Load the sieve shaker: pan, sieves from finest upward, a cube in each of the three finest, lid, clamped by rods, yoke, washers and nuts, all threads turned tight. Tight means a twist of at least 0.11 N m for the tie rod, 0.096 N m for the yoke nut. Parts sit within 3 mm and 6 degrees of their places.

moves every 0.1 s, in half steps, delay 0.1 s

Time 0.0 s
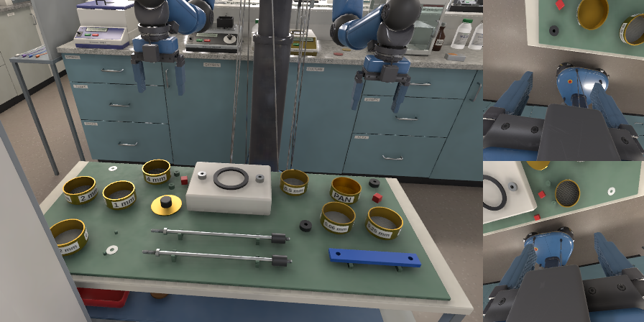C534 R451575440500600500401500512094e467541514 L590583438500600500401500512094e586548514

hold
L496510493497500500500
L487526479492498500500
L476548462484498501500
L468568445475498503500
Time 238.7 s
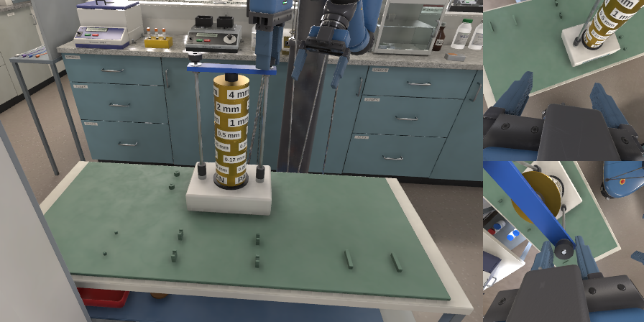C534 R515547409500600500526501596037e510504488 L548566440469582452416500554094e603558527

R500500500500382500500
R500500500500382500500
R500498500500382500500
R500498500501382501500
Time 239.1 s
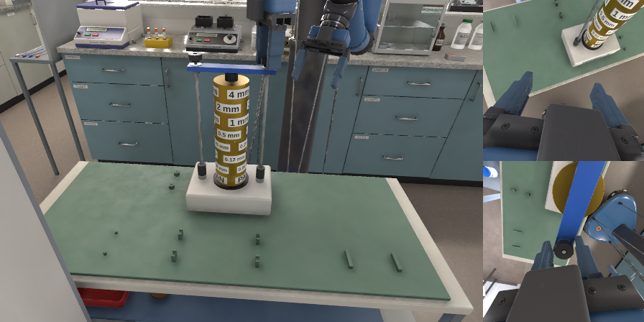C534 R515547409500600499441501581037e510504488 L548566440469582452416500554094e603558527

R500500500501382501500
R501500501500380500500
R501500501500380500500
R499500501501382501500
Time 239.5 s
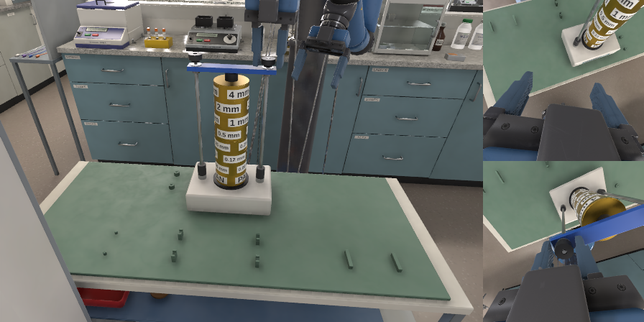C534 R516547409500600499400500504037e510504488 L548566440469582452416500554094e603558527

R500498500501382501500
R500498500500382500500
R501498501500382500500
R499500501500382500500
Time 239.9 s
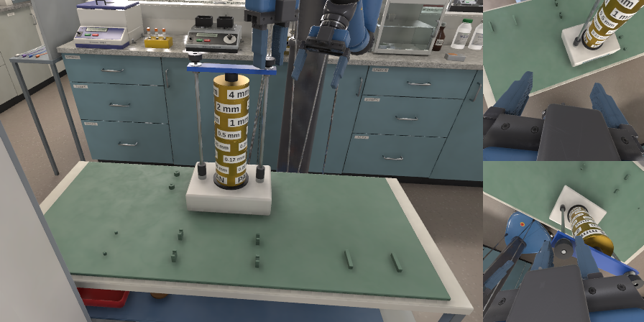C534 R515547409500600500434500424037e510504488 L548566440469582452416500554094e603558527

R500500500500380500500
R500500500500380500500
R501498501499382501500
R500498500499382501500
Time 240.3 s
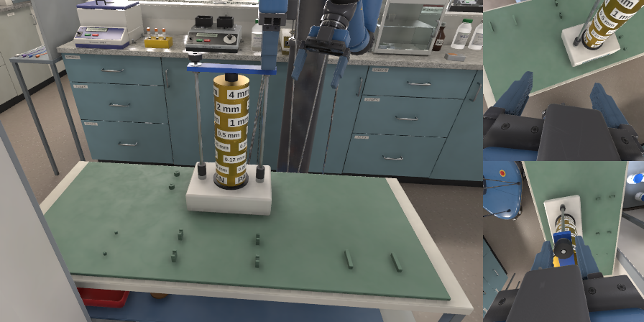C534 R515547409500600499519499402037e509504488 L548566440469582452416500554094e603558527

R500500500501382501500
R500498500501382501500
R501498501500382500500
R500500500500390500463
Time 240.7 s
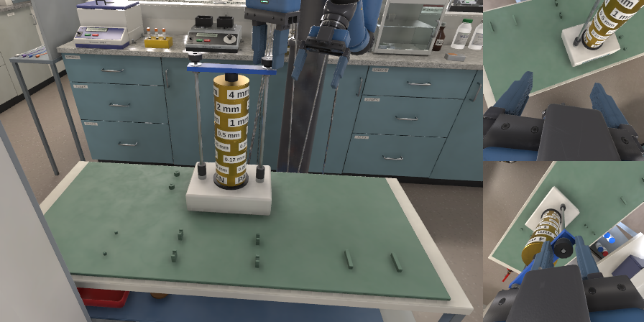C534 R516547409500600500588500453037e510503487 L548566440469582452416500554094e603558527

R499500501500430500500
hold
hold
R500500500500500500500
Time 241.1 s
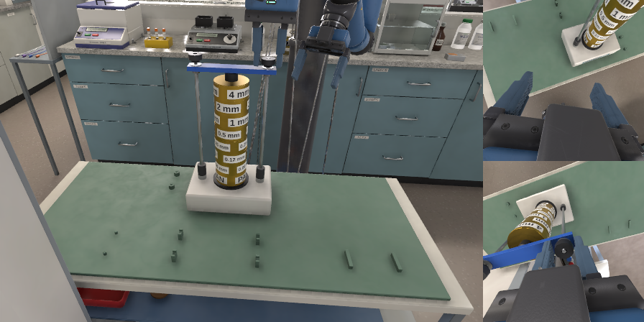C534 R515547409500600500598500483028e510504488 L548566440469582452416500554094e603558527

hold
hold
hold
R500500500500550500500
R500500500500600500500
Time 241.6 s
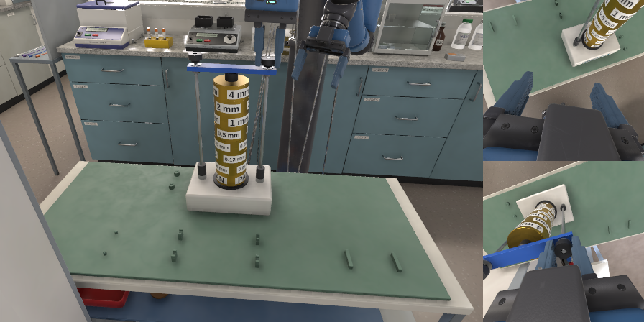C534 R515547409500600500595500468028e510503487 L548566440469582452416500554094e603558527

R500500500500616500500
R500500500500618500500
R500500500499620499500
R500500500499620499500
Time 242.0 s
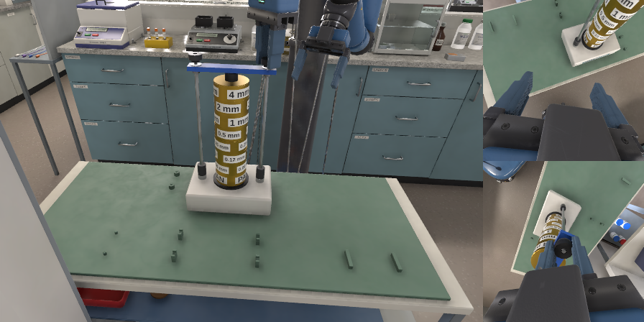C534 R515547409500600500535500406028e510503487 L548566440469582452416500554094e603558527

R500500500500618500500
R500500500499618499500
R500500500497618500500
R500500500499618501500
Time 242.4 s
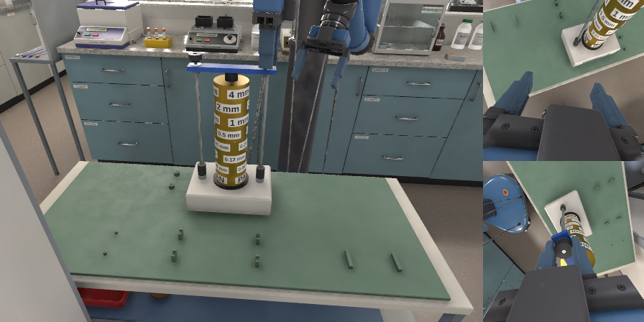C534 R516547409500600500448500414028e510504487 L548566440469582452416500554094e603558527

R500500500500620500500
R500500500497620500500
R500500500499618501500
R500500500500618500500
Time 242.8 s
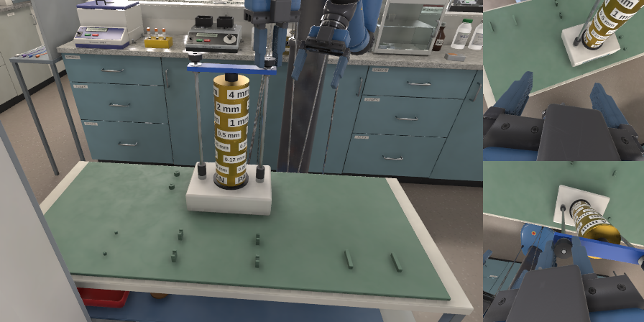C534 R516547409500600500401500488028e510503487 L548566440469582452416500554094e603558527

R500500500500618500500
R500500500500618500500
R500500500500618500500
R500500500500620500500
